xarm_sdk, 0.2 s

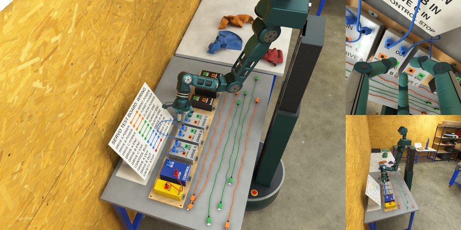R 408 250 173, 0 0 -100, 1 -100 0, 28, tips 0 -22 152, 19 11 152, -19 11 152. Base. Camera 43 1266 1556, 24 -58 -78, -94 -32 -5
arm.set_servo_cartesian([408.2, 249.9, 173.1, 179.9, 0.3, 0.5])
arm.set_gripper_position(158)
arm.move_thumb(0.0, -22.1, 152.4)
arm.move_index(19.1, 11.0, 152.5)
arm.move_middle(-19.1, 11.0, 152.3)
base.move(0.0, 0.0, 0.0)

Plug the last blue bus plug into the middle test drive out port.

arm.set_servo_cartesian([408.2, 249.9, 165.0, 179.9, 0.1, 0.6])
arm.set_gripper_position(159)
arm.move_thumb(0.0, -22.2, 152.4)
arm.move_index(19.6, 10.8, 152.6)
arm.move_middle(-19.4, 11.3, 152.5)
